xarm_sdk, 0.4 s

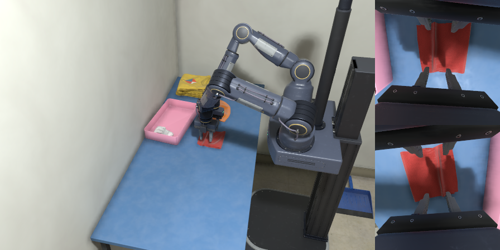R 478 -92 45, 0 8 -100, 99 -11 0, 42. L 488 13 45, 0 -7 -100, -99 11 0, 42. Base. Camera 178 1335 1159, 24 -76 -60, -96 -27 -3
right.set_servo_cartesian([477.5, -91.9, 44.6, -179.8, -4.4, 83.7])
right.set_gripper_position(322)
left.set_servo_cartesian([487.9, 13.1, 45.3, -179.8, -4.1, -96.1])
left.set_gripper_position(323)
base.move(0.0, 0.0, 0.0)

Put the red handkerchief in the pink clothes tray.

right.set_servo_cartesian([470.5, -90.8, 49.8, -179.7, -4.4, 83.7])
left.set_servo_cartesian([481.1, 14.1, 51.5, -179.8, -4.0, -96.1])
base.move(0.0, -0.2, 0.0)
